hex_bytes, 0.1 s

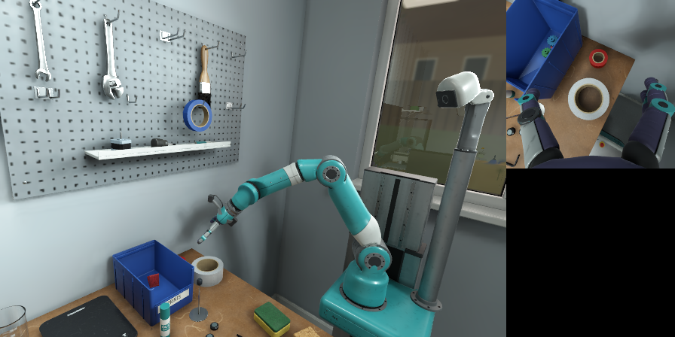R -134 449 855, -65 75 11, 17 1 99, 106, tips 0 -75 115, 10 74 116, -10 74 116. Camera 623, 2 23 97, 100 -7 0

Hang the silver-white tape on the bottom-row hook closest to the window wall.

75C7EB8AF7F773A7FA00D800800800800800800800800800
